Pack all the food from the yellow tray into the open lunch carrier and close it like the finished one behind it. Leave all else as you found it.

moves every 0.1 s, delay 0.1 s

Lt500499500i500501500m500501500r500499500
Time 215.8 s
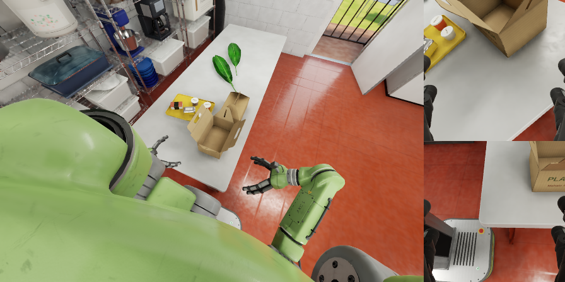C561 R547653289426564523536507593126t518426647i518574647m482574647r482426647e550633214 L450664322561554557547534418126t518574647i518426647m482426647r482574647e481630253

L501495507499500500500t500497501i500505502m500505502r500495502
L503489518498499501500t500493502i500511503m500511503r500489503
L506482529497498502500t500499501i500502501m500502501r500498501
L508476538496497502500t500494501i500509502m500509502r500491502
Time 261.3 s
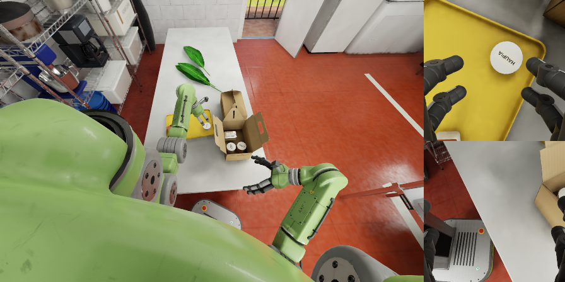C561 R547650289426564523536507593126t518426647i518574647m482574647r482426647e550631214 L488681388525596515552499415064t519540646i518460646m482460646r482539646e467620302

L512524495
L511525496i500501500m500500501r500500501
L507524497t500496500i500506500m500506500r500494500
L503521498t500498500i500502500m500502500r500498500
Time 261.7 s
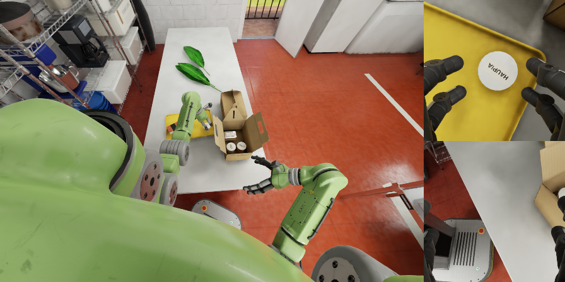C561 R547650289426564523536507593126t518426647i518574647m482574647r482426647e550631214 L493691387525596515552500415063t519540646i518460646m482460646r482540646e469623301

L500518498t500498500i500503500m500503500r500497500
L500515499t500494499i500508499m500508499r500492499
L499509499t500499500i500502500m500502500r500498500
L500502499i500499500m500499500r500501500
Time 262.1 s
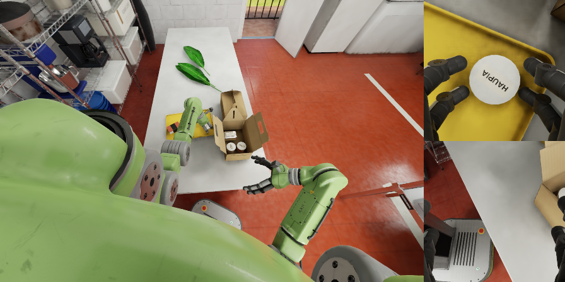C561 R547650289426564523536507593126t518426647i518574647m482574647r482426647e550631214 L494700386525596515552500415054t519536646i518466646m482465646r482535646e469625301

Lt500502501i500496501
Lt500498501i500502501m500503501r500497501
Lt500491500i500509500m500509500r500491500
Lt500488500i500512500m500512500r500488500
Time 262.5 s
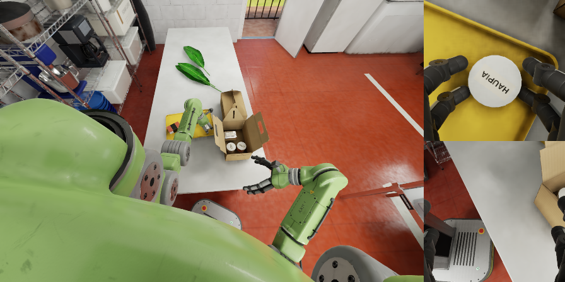C561 R547650289426564523536507593126t518426647i518574647m482574647r482426647e550631214 L494701387525596516552500415055t519536647i518465647m482466646r482534646e469625302

Lt500488500i500512500m500512500r500488500
Lt500499499i500503499m500503499r500497499
Lt500496498i500508497m500506498r500494498
Lt500497498i500507497m500505498r500495498
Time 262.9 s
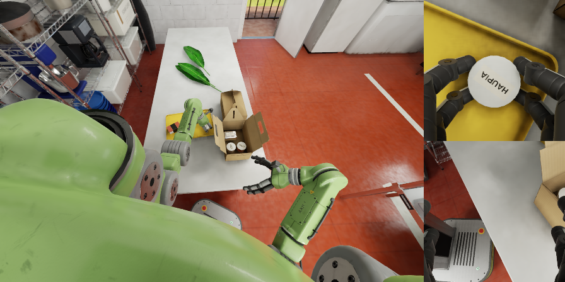C561 R547650289426564523536507593126t518426647i518574647m482574647r482426647e550631214 L494701387525596516552500415038t519527647i518473647m482475647r482525647e469625302

Li500505498
Lm500504499
Li500503500
hold
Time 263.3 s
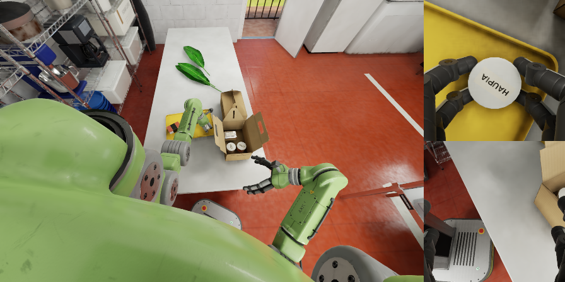C561 R547650289426564523536507593126t518426647i518574647m482574647r482426647e550631214 L494701386525596516552500415036t519526646i518475646m482475646r482525646e469625301

L500498499
L499490499i500504499
L498480499
L496471500
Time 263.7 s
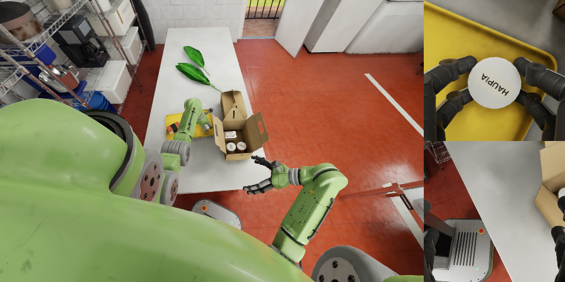C561 R547650289426564523536507593126t518426647i518574647m482574647r482426647e550631213 L494699386525596516552500415036t519526646i518475646m482475646r482525646e469625301

L493463500e498494499
L488456499i500504499e496493498
L485452496t500497499i500505499m500506498r500493498e495491497
L490451487499502500500i500506499m500507498r500492498
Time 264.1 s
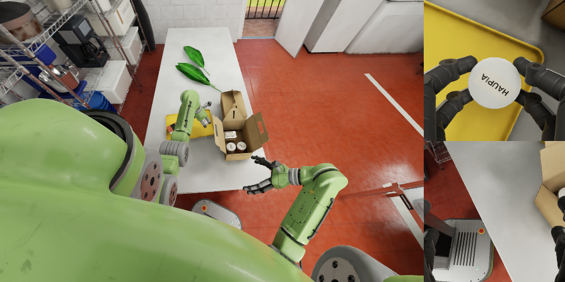C561 R546651289426564523536507593126t518426647i518574647m482574647r482426647e550631214 L490684387525595516552501415035t519526646i518475646m482475646r482525646e468623300

L499452479499505500500t500496499i500507498
L506452474500506500500m500507498
L510452472500505500500
L513455470499505500500
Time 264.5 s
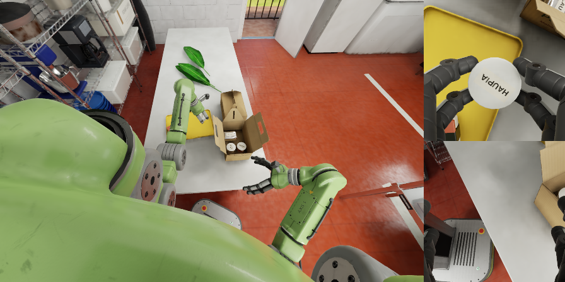C561 R547651289426564523536507593126t518426647i518574647m482574647r482426647e550632213 L489664379526595515548501412034t519526646i518476646m482476646r482525646e467619294

L516458469498506500500
L522463468498507500500i500505499
L529469467499508500500
L536478466499509500500e508496486
